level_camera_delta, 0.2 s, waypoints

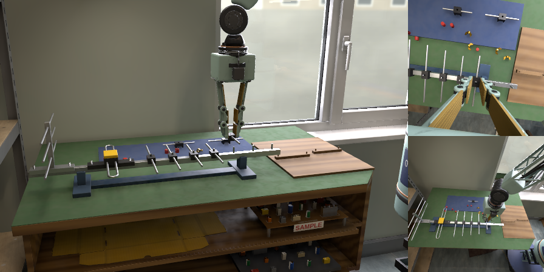R 88 350 1215, 0 100 0, 96 0 27, 23. Base. Camera 1293, 0 29 96, 100 0 0

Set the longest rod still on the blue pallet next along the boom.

R499503501500500499477
